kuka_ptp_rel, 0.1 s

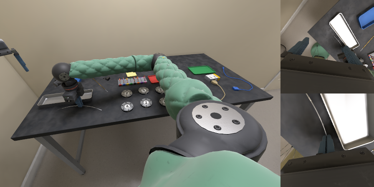R joints 76 49 -77 120 82 -96 29, 664 -175 23, 0 0 -100, 65 -76 0, 2. L joints 104 25 -89 93 -77 96 -112, 789 -10 248, 0 0 -100, 0 -100 0, 110. Torso joints 545. Camera 119 -66 492, 49 -57 -66, -76 -66 1

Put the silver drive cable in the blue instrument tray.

R: PTP_REL {A1 0.98, A2 -0.20, A3 0.85, A4 -0.16, A5 1.30, A6 -1.10, A7 0.09}
R: GRIP(0.0)
